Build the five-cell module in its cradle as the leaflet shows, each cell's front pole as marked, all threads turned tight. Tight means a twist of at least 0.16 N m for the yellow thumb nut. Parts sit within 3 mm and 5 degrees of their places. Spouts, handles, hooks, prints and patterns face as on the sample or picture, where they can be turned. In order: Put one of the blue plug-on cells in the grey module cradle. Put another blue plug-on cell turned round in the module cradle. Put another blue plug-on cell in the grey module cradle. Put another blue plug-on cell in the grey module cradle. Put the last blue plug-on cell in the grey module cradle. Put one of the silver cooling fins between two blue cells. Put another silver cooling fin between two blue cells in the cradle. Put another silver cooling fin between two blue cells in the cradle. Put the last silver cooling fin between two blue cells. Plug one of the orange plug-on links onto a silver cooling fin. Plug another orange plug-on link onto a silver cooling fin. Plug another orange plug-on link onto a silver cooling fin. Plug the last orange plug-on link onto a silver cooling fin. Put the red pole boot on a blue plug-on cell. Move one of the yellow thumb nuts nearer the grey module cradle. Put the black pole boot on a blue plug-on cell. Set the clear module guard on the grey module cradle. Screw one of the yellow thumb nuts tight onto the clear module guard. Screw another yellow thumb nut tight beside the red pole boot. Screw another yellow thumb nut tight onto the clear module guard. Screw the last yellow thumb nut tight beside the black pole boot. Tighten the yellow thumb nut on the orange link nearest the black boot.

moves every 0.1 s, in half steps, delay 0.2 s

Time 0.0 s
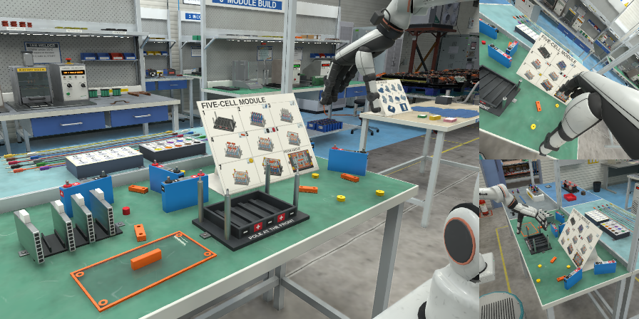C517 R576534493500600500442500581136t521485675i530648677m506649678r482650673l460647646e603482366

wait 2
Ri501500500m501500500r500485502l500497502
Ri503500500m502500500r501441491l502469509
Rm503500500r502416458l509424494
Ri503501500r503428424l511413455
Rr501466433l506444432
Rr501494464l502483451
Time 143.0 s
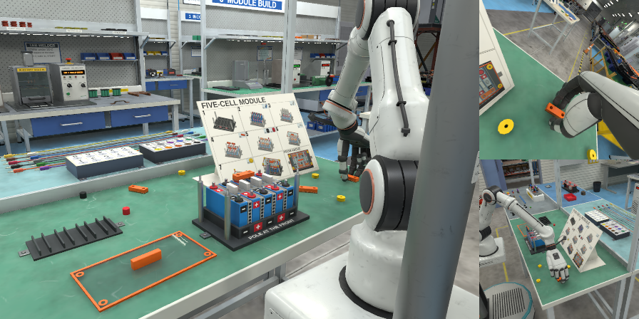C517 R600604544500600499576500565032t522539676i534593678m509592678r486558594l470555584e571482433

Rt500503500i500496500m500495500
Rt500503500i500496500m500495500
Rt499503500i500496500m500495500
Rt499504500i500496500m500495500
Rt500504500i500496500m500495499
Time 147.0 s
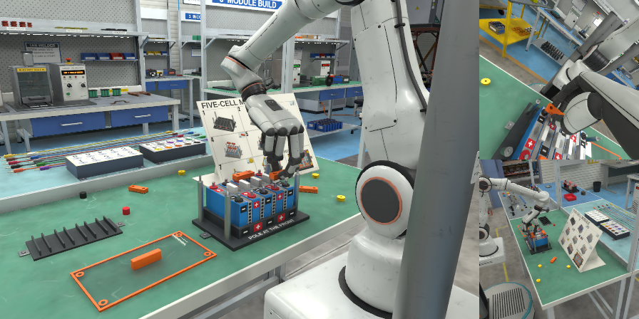C517 R529573465502600499563497422014t521547676i533583678m508581678r486561579l469559572e551470406

hold
hold
R504498499
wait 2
Rt502539484
hold
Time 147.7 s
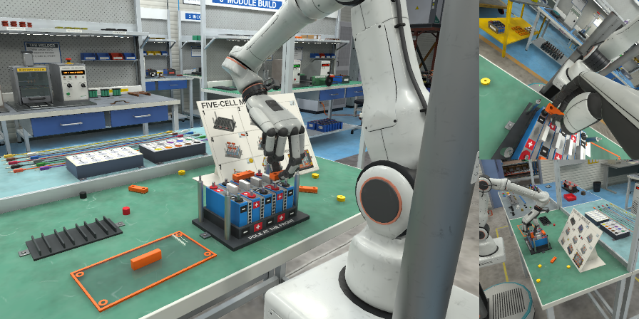C517 R529573465502600498563498422014t521547676i533583678m508581678r486561579l469559572e551470406

hold
R502500500500492500500
R502502500500484502500
R502506500500486502500
R502510500502492500500
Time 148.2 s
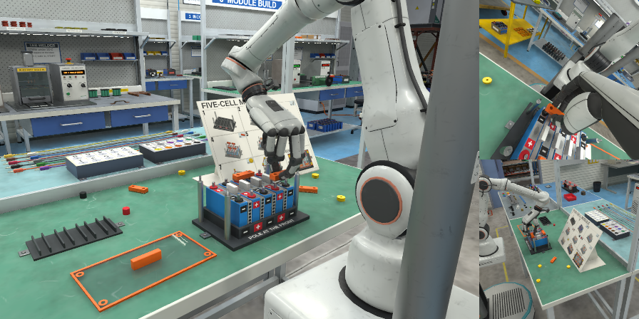C517 R529574465502600498566498425014t521547676i533583678m508581678r486561579l469559572e551470406

R502512500
R502508500
R502506500
R502506500
hold
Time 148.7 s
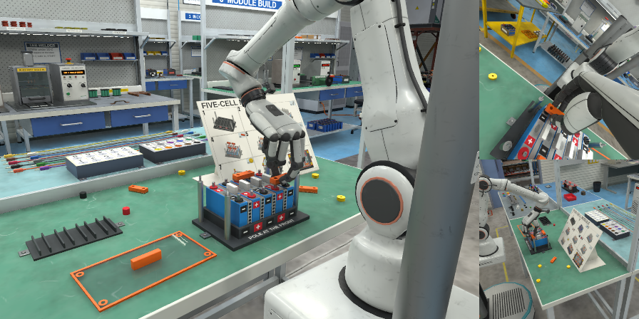C517 R529576465502600499570498429014t521547676i533583678m508581678r486561579l469559572e551470406

hold
hold
R502510500
R502518500
R500520500
R500516500
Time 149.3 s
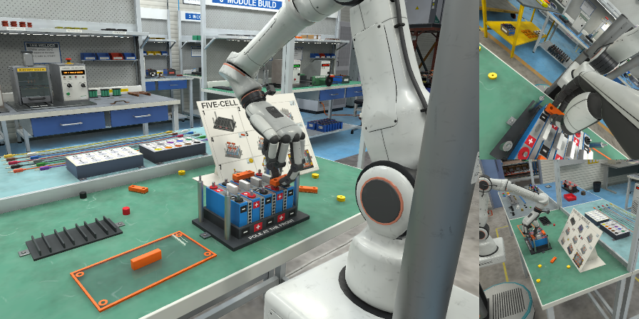C517 R529578465502600499570498429014t521547676i533583678m508581678r486561579l469559572e551470406

R500520498503500497500
R499526496508498492500t505539484
R497528497508498490500
R500532498
R505532503492500508500
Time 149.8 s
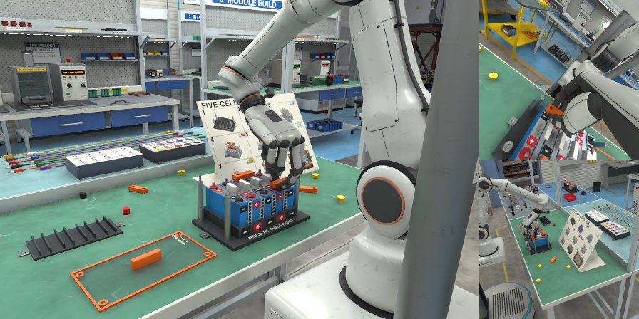C517 R529580465505600504570499429013t521547676i533583677m508581677r486561579l469559572e550470406

R508534507480500519500
R506534507481500516500
R503534503488500509500
hold
hold
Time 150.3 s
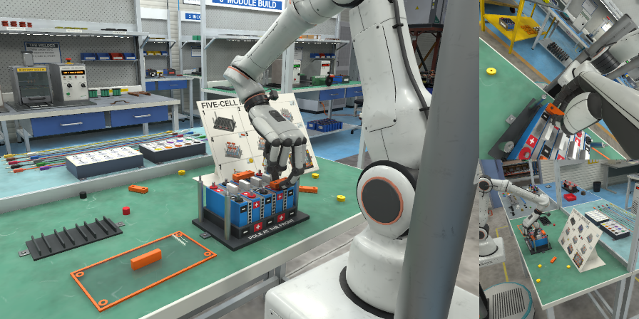C517 R529580465497600495570499428013t521547676i533582677m508581677r486561579l469559572e551470408

R498526498505498493500t504531489i498486495m500485494
R495520497510498488500t501511497i499495499m500495498
R497514497508498490500t500499500i500501500m499500500
R500508500t499499500m499501500
R500502500t500498500i500501500m500502500
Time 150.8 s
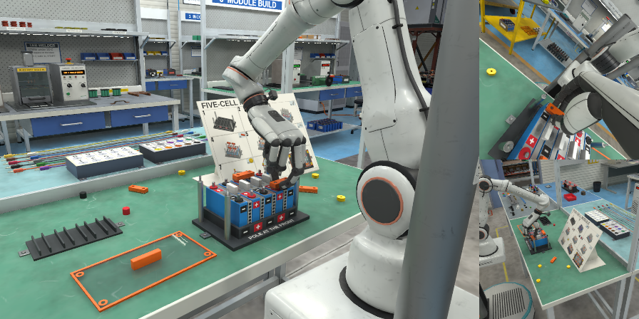C517 R529580465500600498570498429014t521546676i533582677m509581677r486561579l469559572e550470408

R500498500t500497500i500502500m500502500
R500498500t500495500i500504500m500506500r500499502l500499502
Ri500506500m501508500
Rt500495501m501506500r500497508l501497507
Rt500495502i501502501m501502501r500498506l501499504
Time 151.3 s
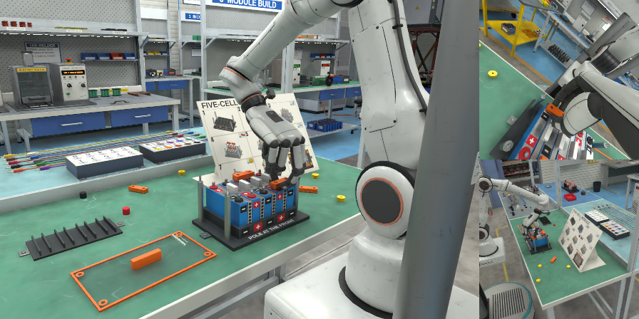C517 R529580465501600499570498429020t521544676i533586677m508585677r486561580l469559573e550470407

R500496500t500494502m500500501l501498507
R502480502500502500500t501494502r500498505l501499506
R510466506500504500500t501492501i500503500m500503500
R533468519500516500500t501490500i500506500m500506500r500499504
R557482535500528500500t500494500r500500503l501500501
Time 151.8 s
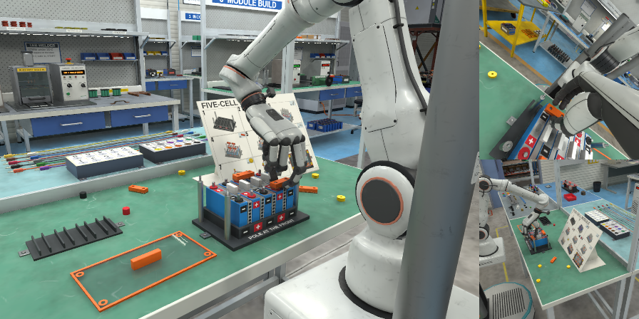C517 R529578465501600499570498429029t521540677i534590678m509591678r486557588l469556581e551470406

R571502544500534500500t500500499r500501502
R574516547500536500500t500504500r500501502
R568522551500538500500
R559522555502536500500
R550524561502536500500
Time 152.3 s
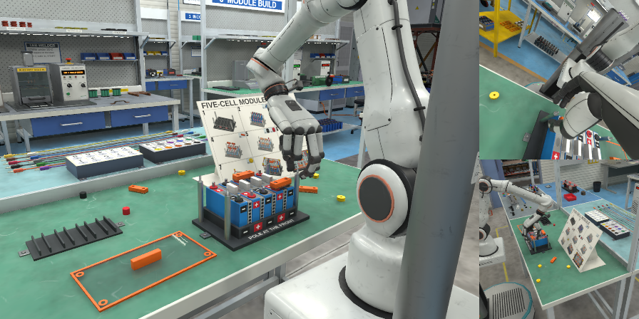C517 R543575475500600499550498413041t522534677i534596678m509597678r486557593l470556584e555471412

R541524565502536500500
R529522569502536500500
R521520575504536499500
R512522581504536499500
R506524585504536499500
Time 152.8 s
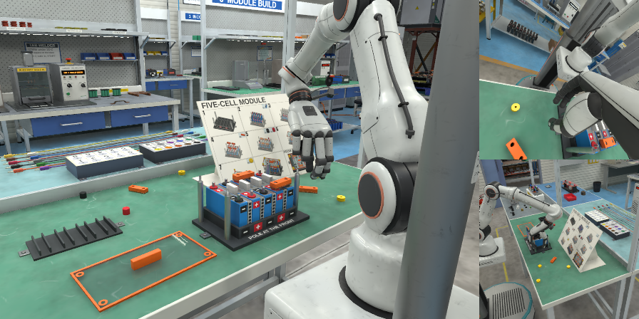C517 R556582492500600498516498401039t522536677i534596678m509597678r486557594l470556584e559480430

R503528579504534501500
R502532567504530501500
R499532543504518501500
R500528516504506501500
R497516503
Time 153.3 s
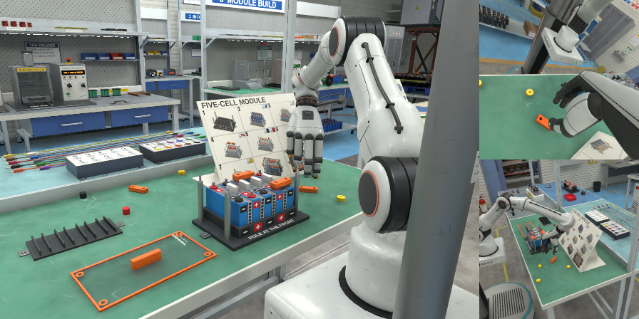C517 R558589514500600498483498401039t522536677i534596678m509597678r486557594l470556584e563497449

hold
hold
hold
hold
hold
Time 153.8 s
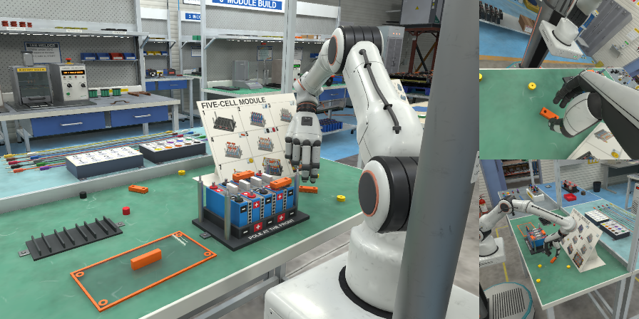C517 R558594516500600499480499402039t522536677i534596678m509597678r486557594l470556584e563499451

hold
hold
R499498496
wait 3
R500512498
R500524498
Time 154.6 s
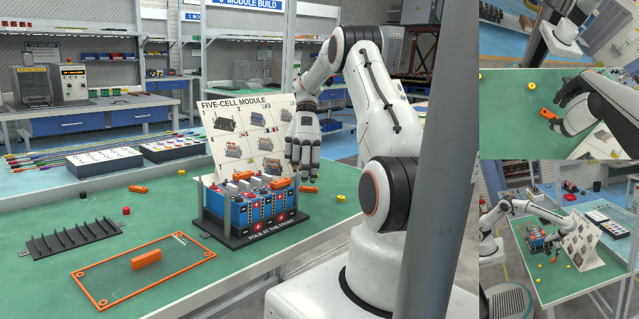C517 R557594516500600500480500402039t522536677i534596678m509597678r486557594l470556584e563499451

R501534496
R501532496
R502526498
R500518498t499504500i500496500m500497500
R500512498t499507500i500494500m500495500
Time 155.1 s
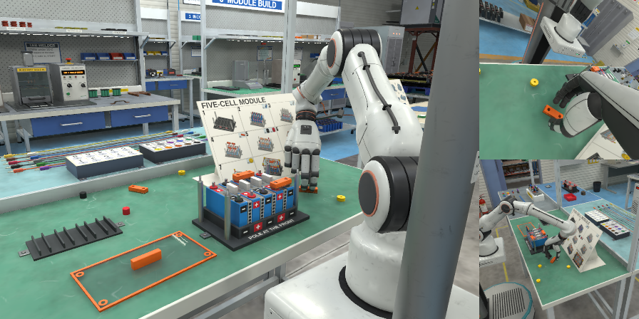C517 R557602516500600499480499402039t522536677i534596678m509597678r486557594l470556584e563502453

R500508498i500494500m500495500
Rt500506500i500494500m500495500
Rt500506500i500494500m500495500
Rt500507500i500494500m500495500
Rt500507500i500494500m500495500
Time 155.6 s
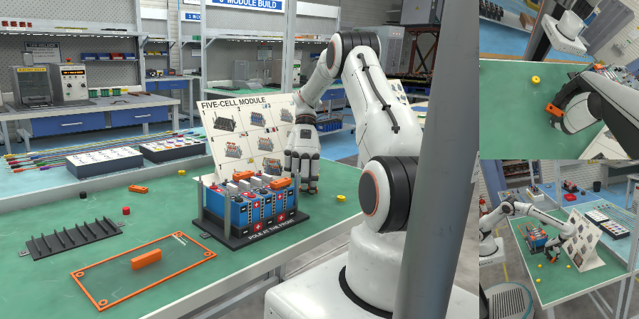C517 R557604516500600500480500402025t521543677i534589678m509590678r486557594l470556584e563502453

Rt500502499i500498499m500495500
Rm500498500
Rt502519494i498491497m500493497r500500498l500500499
Rt503534488i497483495m499487494r500500496l500500496
Rt505545481i496478492m499482490r500500496l501500496
